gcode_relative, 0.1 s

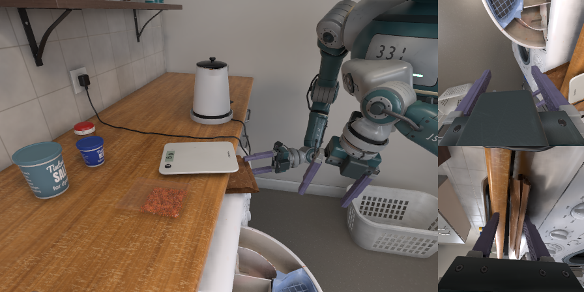R 195 -304 876, 94 -34 -4, -4 1 -100, 45. L 240 -12 982, -2 -24 -97, 66 -73 17, 80. Camera 659 188 1322, -50 -71 -49, -82 57 2

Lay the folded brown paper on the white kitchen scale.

G4 P0
